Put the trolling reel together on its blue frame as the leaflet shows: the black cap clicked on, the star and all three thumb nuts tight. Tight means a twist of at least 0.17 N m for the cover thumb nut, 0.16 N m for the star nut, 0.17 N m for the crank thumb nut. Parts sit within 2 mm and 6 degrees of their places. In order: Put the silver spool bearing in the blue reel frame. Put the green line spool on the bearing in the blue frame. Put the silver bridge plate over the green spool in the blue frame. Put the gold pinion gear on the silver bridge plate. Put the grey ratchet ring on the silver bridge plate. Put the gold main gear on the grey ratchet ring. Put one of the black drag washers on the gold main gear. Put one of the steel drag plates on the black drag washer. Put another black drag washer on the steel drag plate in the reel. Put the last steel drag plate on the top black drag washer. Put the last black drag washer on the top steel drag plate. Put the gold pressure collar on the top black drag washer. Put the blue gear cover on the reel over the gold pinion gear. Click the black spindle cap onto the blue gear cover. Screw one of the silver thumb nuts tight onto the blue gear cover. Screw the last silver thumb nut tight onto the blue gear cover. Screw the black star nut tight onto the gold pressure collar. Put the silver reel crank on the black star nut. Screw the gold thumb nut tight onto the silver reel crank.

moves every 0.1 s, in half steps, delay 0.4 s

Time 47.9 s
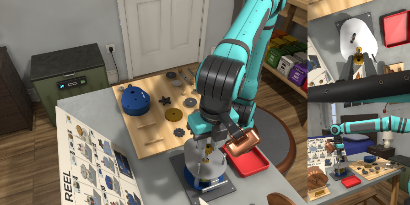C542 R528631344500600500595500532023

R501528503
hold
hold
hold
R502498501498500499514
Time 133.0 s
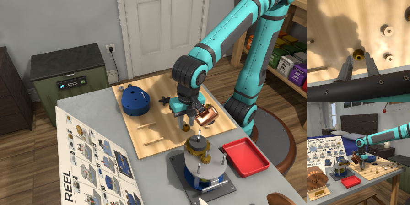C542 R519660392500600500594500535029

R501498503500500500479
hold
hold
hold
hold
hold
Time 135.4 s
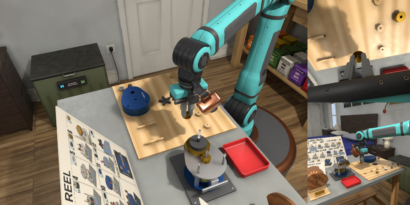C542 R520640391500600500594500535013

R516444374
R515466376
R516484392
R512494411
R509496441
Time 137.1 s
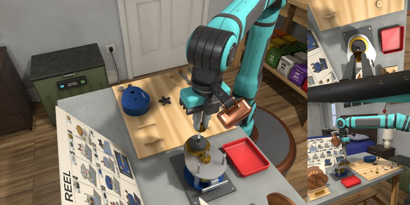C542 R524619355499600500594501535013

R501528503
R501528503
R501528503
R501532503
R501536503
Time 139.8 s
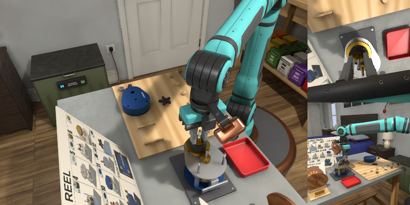C542 R524631355499600500594501535023

R412486632500500500540
R407496641500502500540
R404500642502502501521
R404502643
R404506643
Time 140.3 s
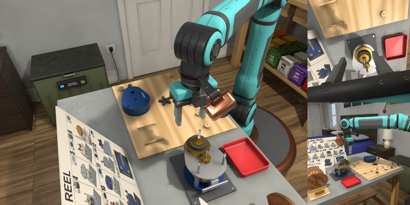C542 R515620368500600499594501535078

R404512643502500501500
R404520642
R404530642
R407544636
R413558630
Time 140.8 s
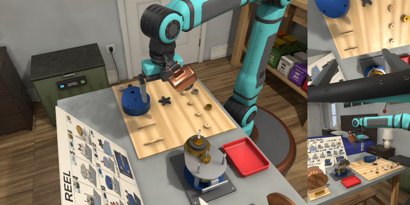C542 R495620395500600499594500534110

R425576612
R441588591
R459592562
R476586539
R489560519
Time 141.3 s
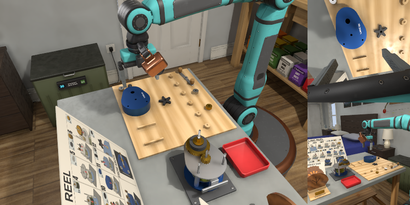C542 R477628421500600499594500534110

hold
hold
hold
hold
hold
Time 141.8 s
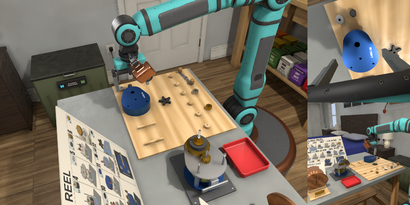C542 R469644431500600500594500534110

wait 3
R501498498
hold
hold
R502498501
hold
hold
R502524505501502498500
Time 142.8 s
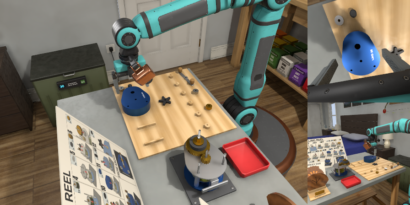C542 R469645431500600500594500534110

R501548507
R501570507501504498500
R500576504
R503564499
R505548496
R506526494
hold
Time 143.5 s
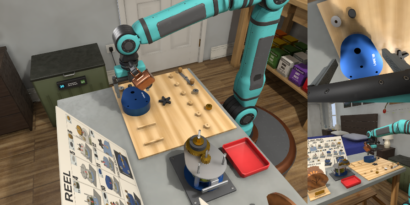C542 R469654432501600500594499533110

hold
hold
hold
R500498500500500500491
hold
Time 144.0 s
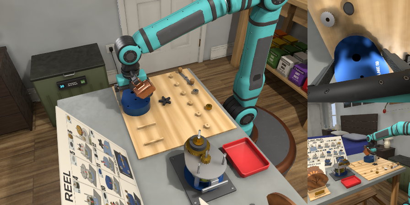C542 R470660431501600500595499533110

hold
R502498501
R502498501500500500492
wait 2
R502482501
R502464501
R502444501
R502436501
R502448501
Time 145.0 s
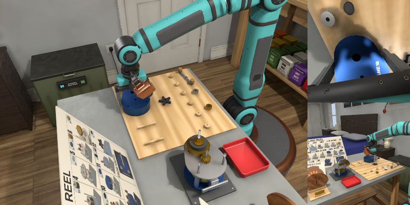C542 R469660431501600500595499533108

hold
hold
hold
hold
R506466494
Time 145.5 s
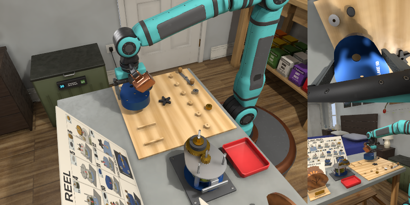C542 R469651431501600500595499533108

R509434487
R524400468
R541386445500498500500
R561388413
R577400389
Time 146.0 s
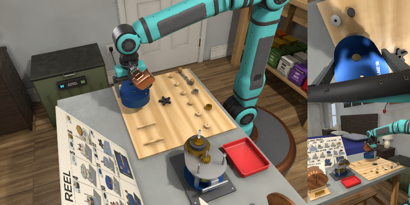C542 R470647431501600500595499533108

R591418372
R598434362
R601448357
R603460353
R604470352
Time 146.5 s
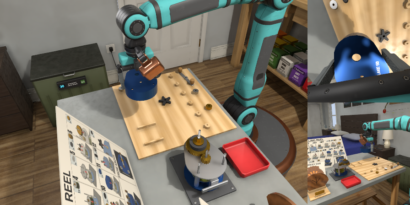C542 R481627414500600501594499533108

R607478351
R608486349496498498500
R607490351
R601494357
R592498368
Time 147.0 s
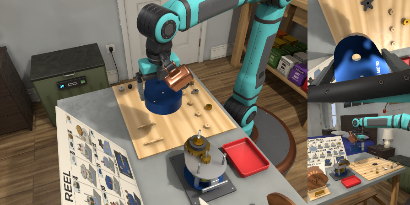C542 R501619386500600501594499533108

R580498387499500497500
R566498408
R544500440
hold
R510498490
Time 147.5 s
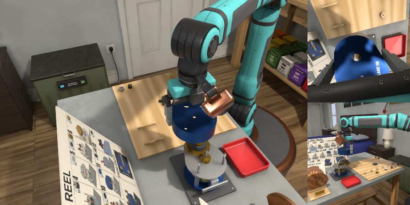C542 R520618359500600501594499534108

hold
hold
hold
hold
hold
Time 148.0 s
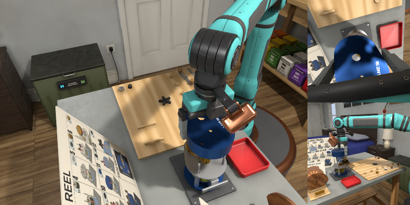C542 R526618351501600501594498534108

hold
R502498505
hold
hold
R501496503
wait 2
R501506503
R501516503
R501524503
R501528503
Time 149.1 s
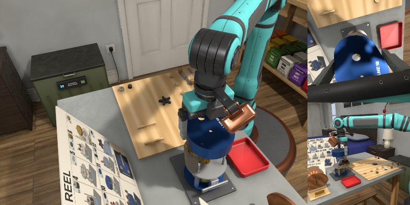C542 R526618351501600501594498534108

R501534503
R501542503
R501554503
R502562501
R503558504
